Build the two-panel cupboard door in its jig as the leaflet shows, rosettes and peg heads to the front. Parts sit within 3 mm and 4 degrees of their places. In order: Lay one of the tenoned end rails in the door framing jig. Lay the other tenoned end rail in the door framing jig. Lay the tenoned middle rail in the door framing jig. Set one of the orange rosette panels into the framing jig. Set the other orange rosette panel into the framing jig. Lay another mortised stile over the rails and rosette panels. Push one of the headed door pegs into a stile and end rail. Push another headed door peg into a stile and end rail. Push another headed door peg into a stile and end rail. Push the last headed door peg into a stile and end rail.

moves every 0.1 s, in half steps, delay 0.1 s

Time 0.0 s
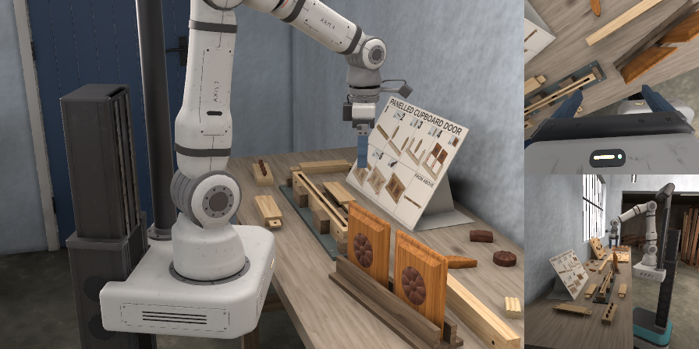C519 R552616607500600500484500401110e479517567

hold
B499500498
B497500492
B493500483
B490500471
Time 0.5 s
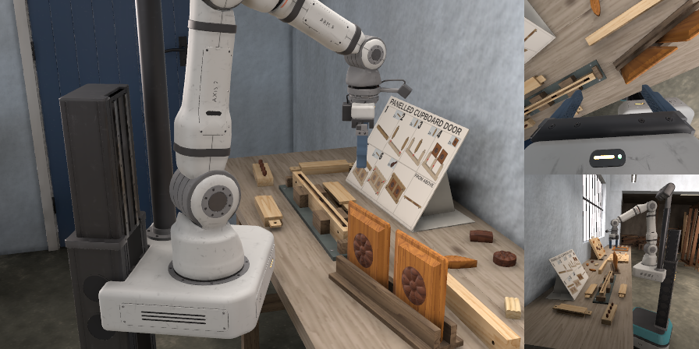C519 R551616607500600500484500401110e478517567

R498500499 B486500459
R501500498 B483501447
R501500498 B479501436
B476501425
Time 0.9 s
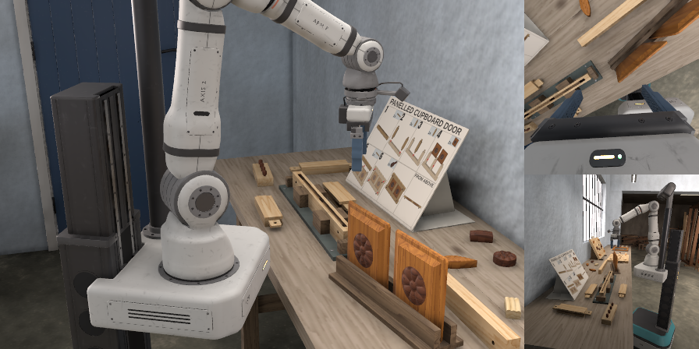C519 R549616600500600500476500403110e473517566

B473501416
B471501405
R501500498 B470502396
B468503388
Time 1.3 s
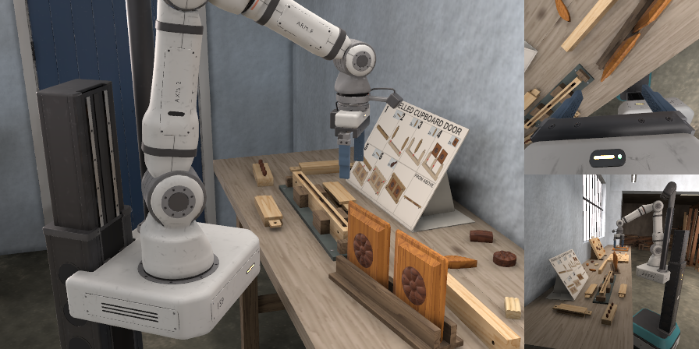C519 R543616588500600500462500408110e464517566

R498500499500502500500 B467504381
R499500497 B465505375
B462506373
B464504374
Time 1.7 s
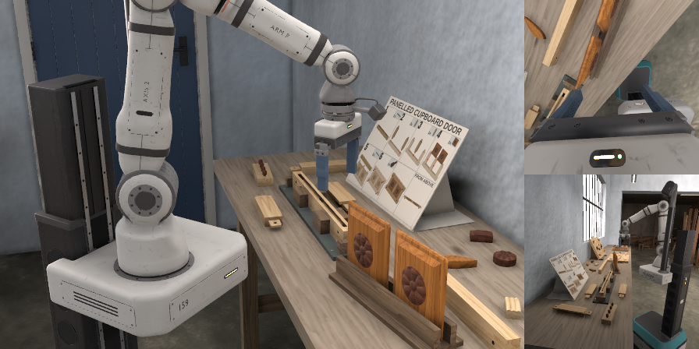C519 R532616570500600500440500420110e451517568

B465504372
B463508371
B461509378
B466502394
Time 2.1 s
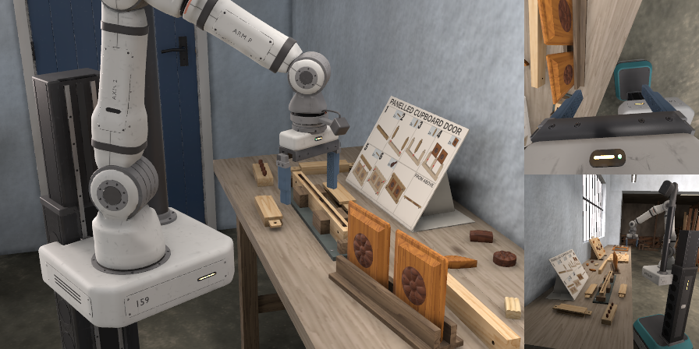C519 R519616553500600500423500437110e437517572

B467504391
B465508395
B471502409
B474501411
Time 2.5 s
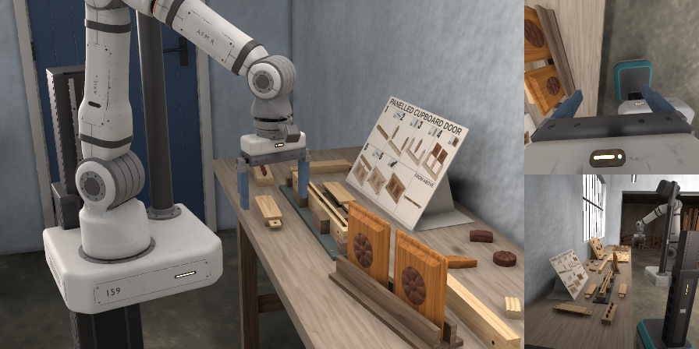C519 R502616544500600500410500456110e426517580

R498500492 B475505417
B479503426
R500500500 B483501435
B484504443
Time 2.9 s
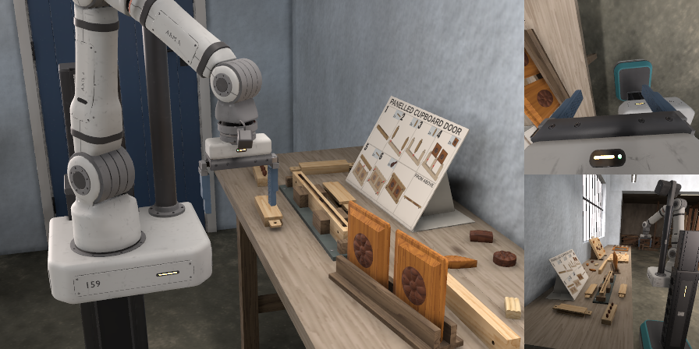C519 R484616536500600500403500476110e418517586

B486504453
R504500505 B491502466
R497500494500498500500 B495502474
B497503485
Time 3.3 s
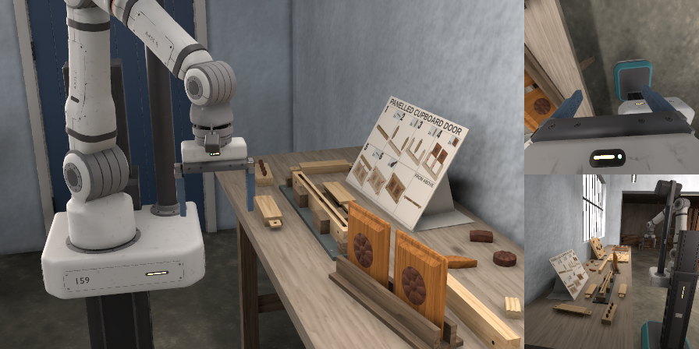C519 R476616534500600500401500485110e415517591

R506500506 B496503496
B490503510
B483502527
B476501547
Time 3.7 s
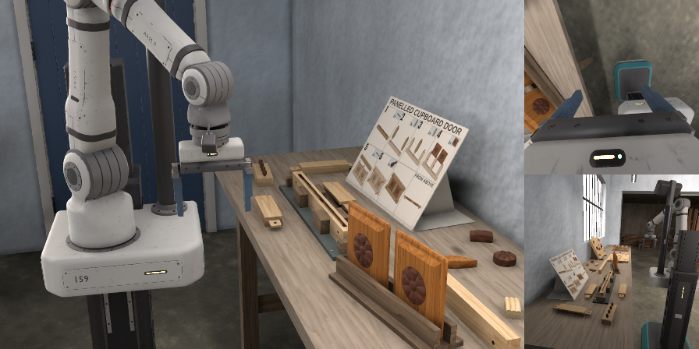C519 R474616536500600500401500486110e414517593

R501500503 B470500568
B465499586
B460498601
R501498503 B456497613
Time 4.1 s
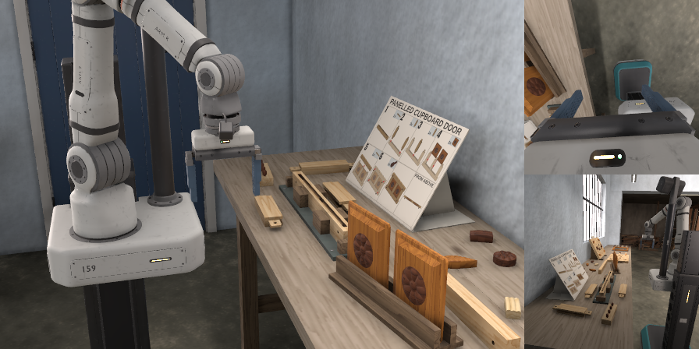C519 R480616557500600500403500475110e413517605

B453496621
R501500503500498500500 B453495627
B452494629
R500500500 B452492627
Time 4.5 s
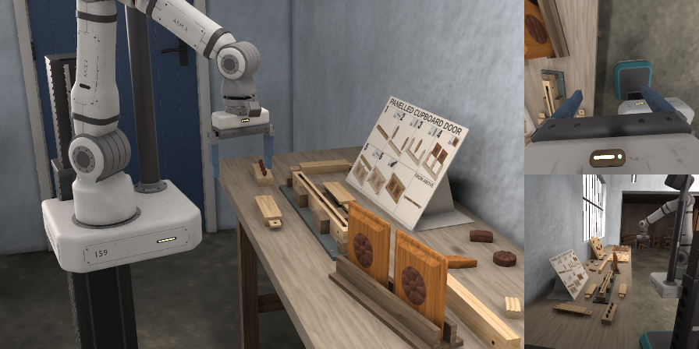C519 R486617594500600500411499454110e411517626

B455492622
B458491616
B459487599
R488494497 B464490577
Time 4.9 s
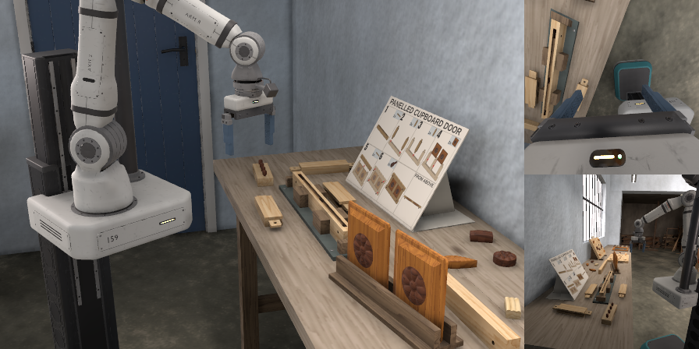C519 R488617637499600500427499432110e406518648

R500500496 B472493559
R513508498 B477489535
R491496492501502498500 B484488516
B493489507
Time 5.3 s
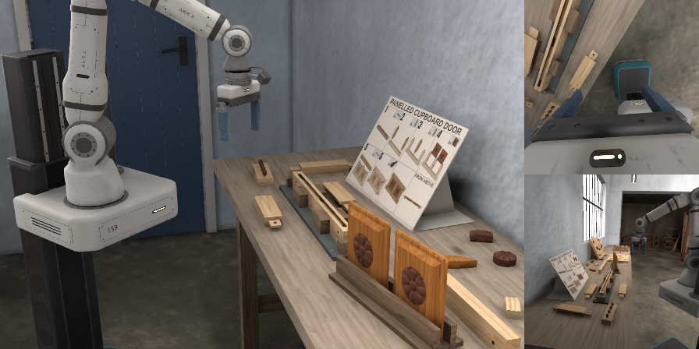C519 R481616661500600499438500421110e399518661

hold
R499500497
hold
hold
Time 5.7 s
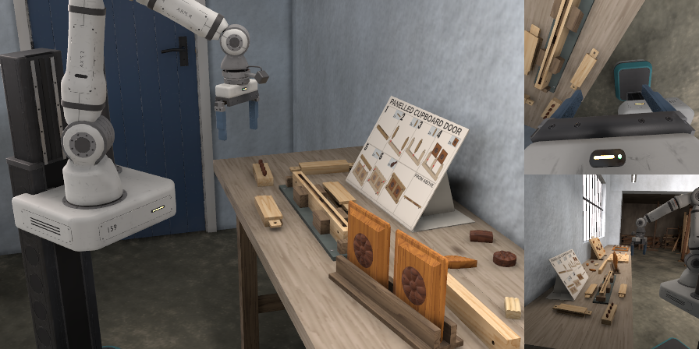C519 R481616662500600500438500421110e398517663

hold
hold
hold
hold
hold
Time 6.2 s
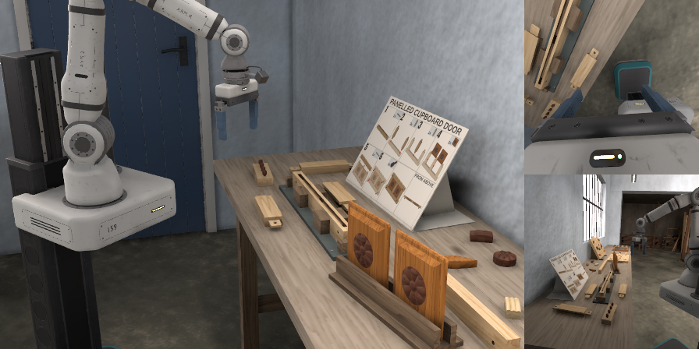C519 R481616662500600500438500421110e398517663

R509506512506506497500 B500500500
R519512527515512495500
R528520540521516492500
R532522549525520489500
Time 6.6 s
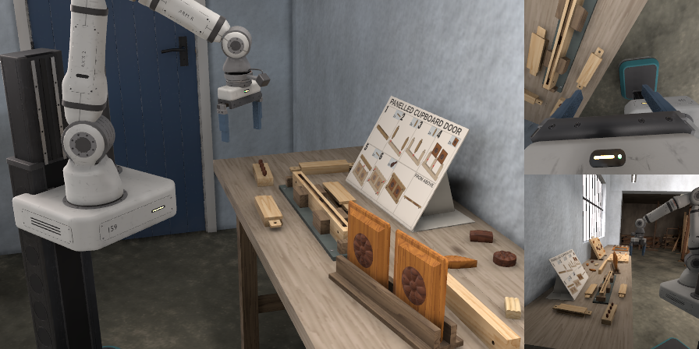C519 R484618666503600506434506425110e399518663

R534522553527524490500
R539522553528526491472
R540524554528528491500
R539524556526528492500
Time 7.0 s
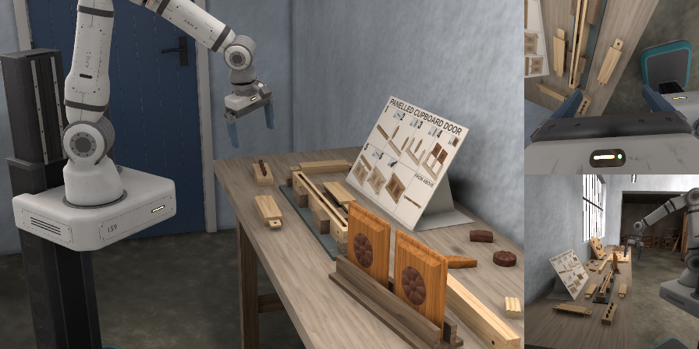C519 R492623677512596524424524440110e404518663

R541524557525528494500
R544526556525530494500
R544526556522532494500
R543526558522532494500
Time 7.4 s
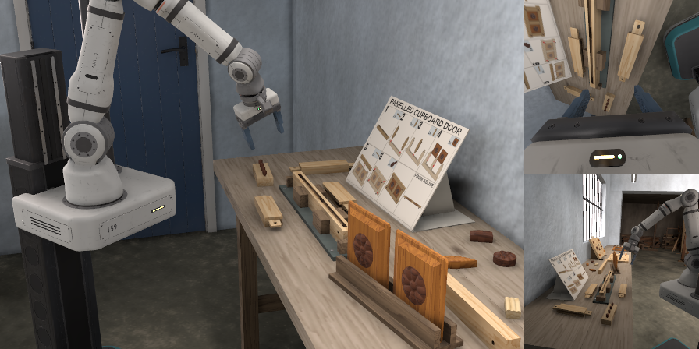C519 R499627687521591535416535460083e411520664

R543528560521532496500
R545530557518534497500
R547528558517534498500
R546528560515534497500
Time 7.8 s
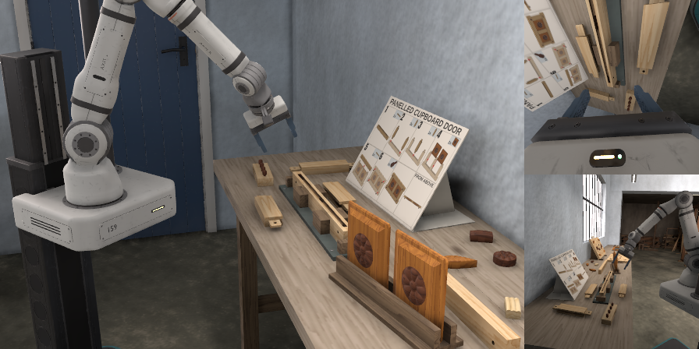C519 R509634700534584542410542489082e420523667

R548530561514536499500
R548532561512536500500
R549532559512536500500
R547532558510538499500
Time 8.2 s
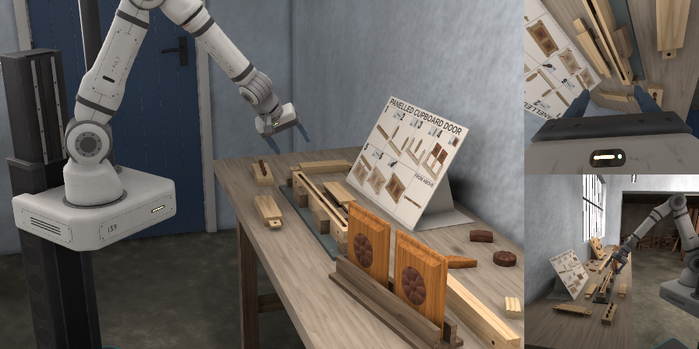C519 R519641713544580540410541516082e429527673

R547530558509538501500
R547530558508538502500
R546528555508536502500
R545528554508536502500
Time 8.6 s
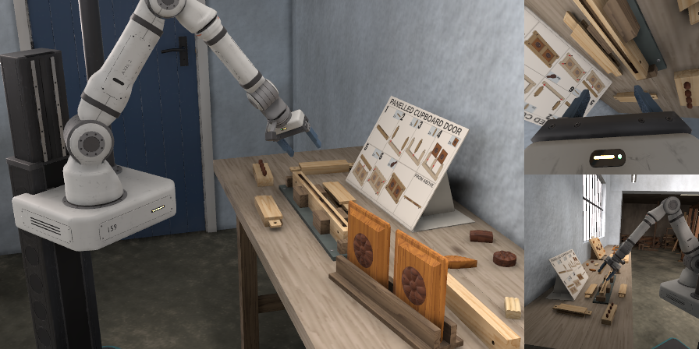C519 R529647725553579531418538542082e438533682

R543528553508538502500
R543528553507538504500
R543528553509536505500
R541528552510536506500
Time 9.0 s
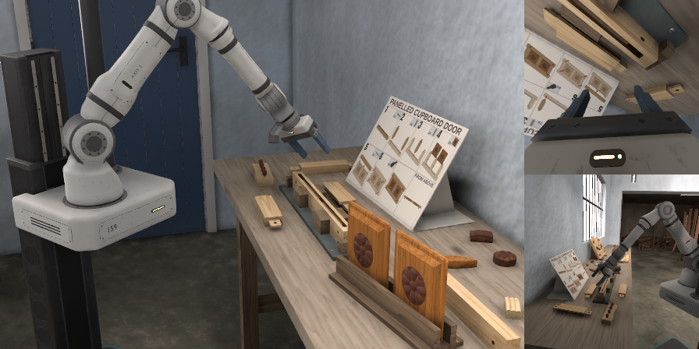C519 R537653734558579522430534562082e445541692

R540528551510536506500
R538528550510536506500
R536526549512536507500
R536528549514534508500
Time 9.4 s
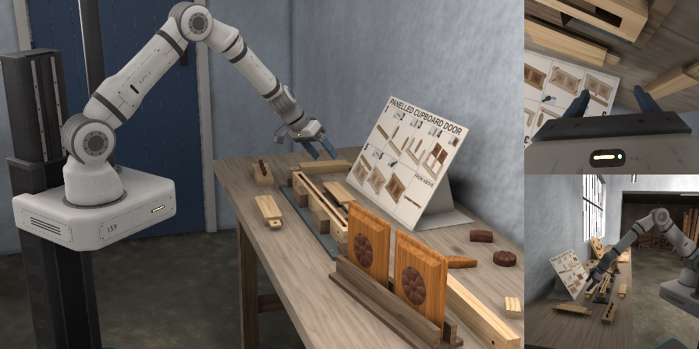C519 R546660746558581512449525582082e451551702

R534528548516534509500
R534528548516534509500
R533526547517532510500
R531526546519530511500
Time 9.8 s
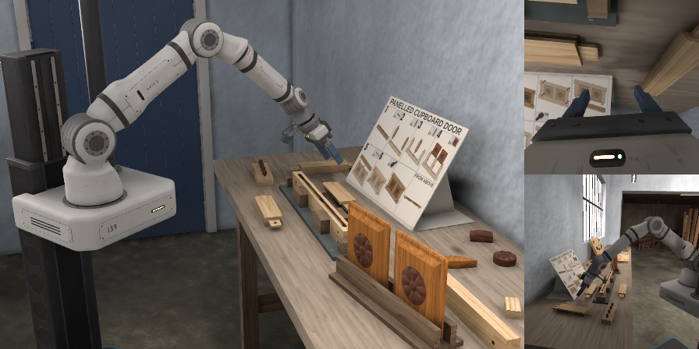C519 R553666756555584507470512595082e457563709

R525522540517524510500
R518518532514518508500
R510508518507510504500
hold
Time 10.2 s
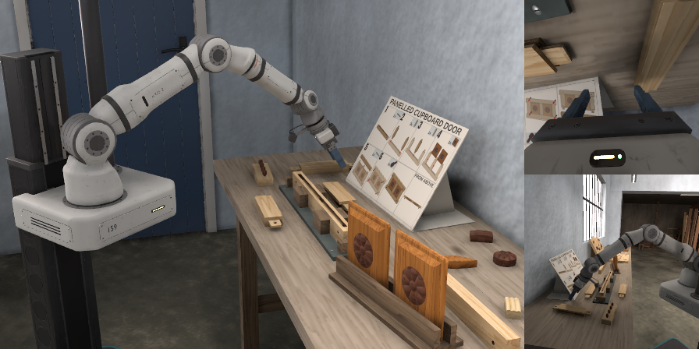C519 R558670763550586507484501599082e462573713

hold
R500500500500500500500
R500500500
hold
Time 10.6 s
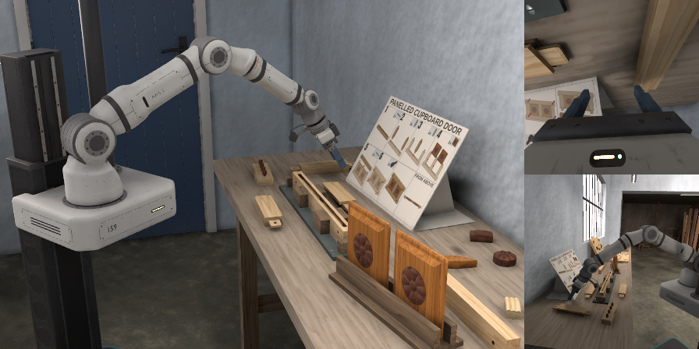C519 R558670764550587507486500599082e462575714

hold
hold
R499502518
R497502537
R493506559
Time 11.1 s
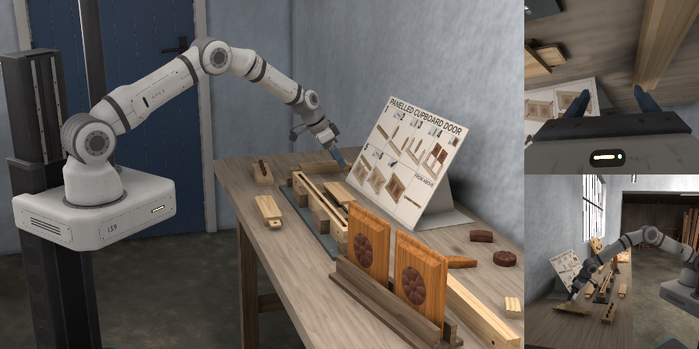C519 R558670766550587507486500599082e462575714

R491506567
R490510568
R492514560500500500484
R495522541
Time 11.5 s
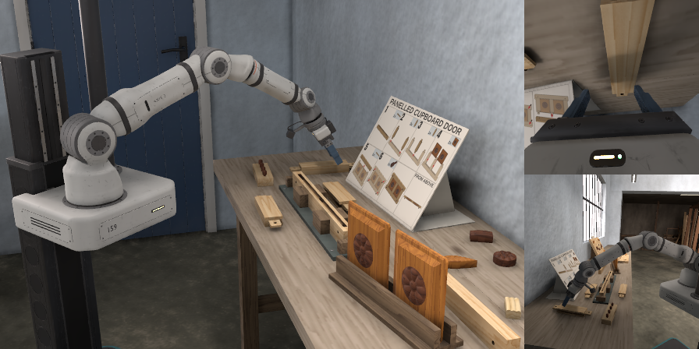C519 R556672780549587507486500599082e461583721

R496530523
R498534508
R501536503
R502532501
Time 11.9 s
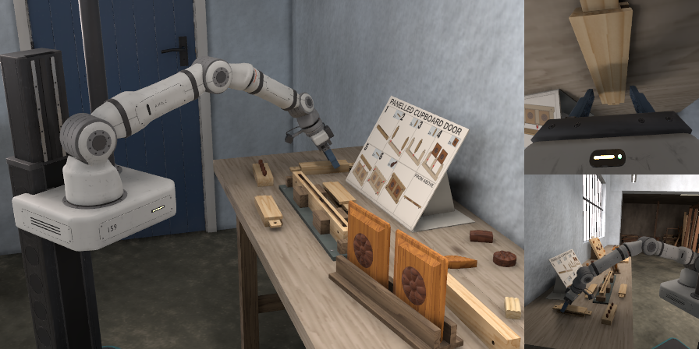C519 R556678784549587507486500599066e461591725

R500526500
hold
R498504499
hold
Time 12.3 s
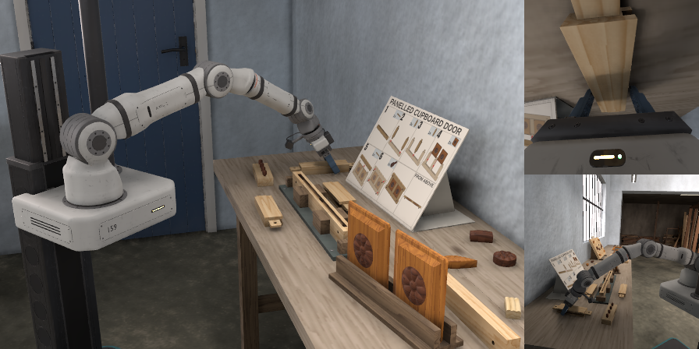C519 R556682784550587507486500599066e462594725

R500502500500500500460
R500502500500500500460
R500502500498500499460
hold
R500502496500500500460
R500502496500500500490
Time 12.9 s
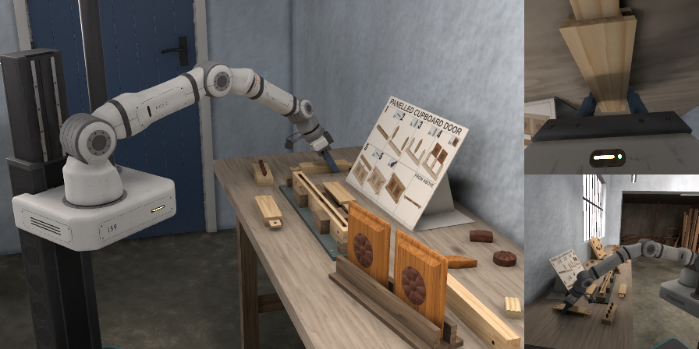C519 R556682785550586507486500599052e462594726

R501502498499500502490
R500502500499500502490
hold
hold
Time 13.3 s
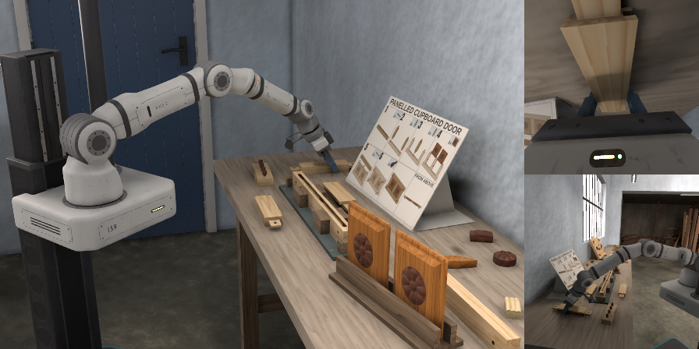C519 R556682784550586507486500599050e462594725

R500502500
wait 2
R500488500
R501472498498500499500
R499458495495496497500
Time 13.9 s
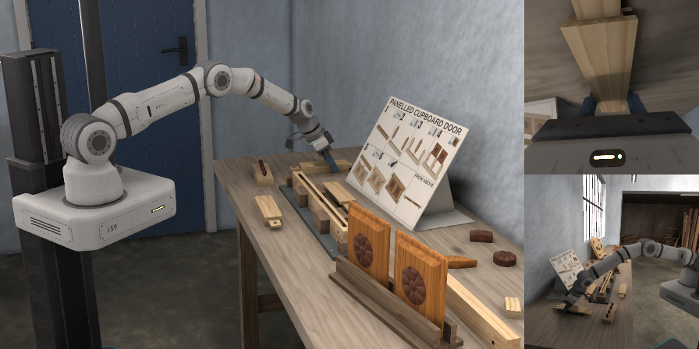C519 R556681784549587507486500599050e462593725

R494456490489490496500
R493468484481482496500
R491478481476478493500
R488486477472476493500
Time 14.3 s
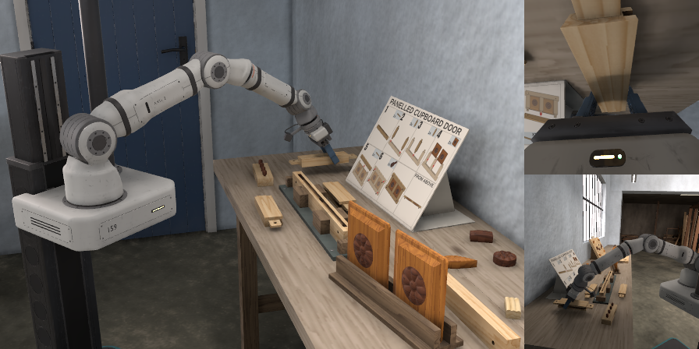C519 R555674781552586503477510597050e460587725

R488484477472476493500
R489486475472474493500
R489484475474474494500
R488484477474474494500
